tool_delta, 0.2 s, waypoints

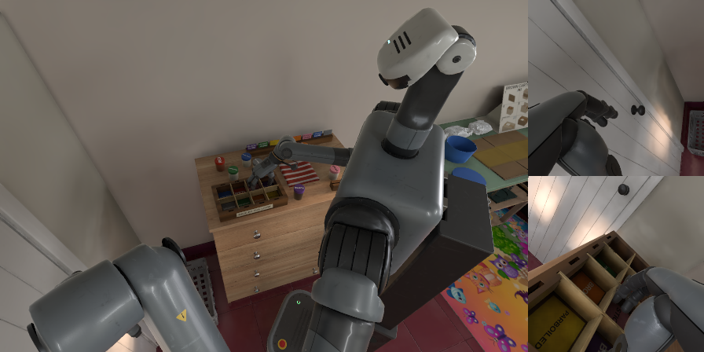R 7 874 789, -7 100 3, -91 -5 -40, 64, tips 17 7 123, 27 90 125, 6 86 124, -13 40 67. L -245 463 139, 0 100 0, 90 0 -45, 96, tips 17 13 122, 29 -106 123, 6 -107 125, -18 -107 121. Base. Camera 920, 2 72 70, 100 -2 0

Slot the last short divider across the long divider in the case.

R498502481500500500498t500500500i499496501m500500500r500500500 L500501500 B500500500
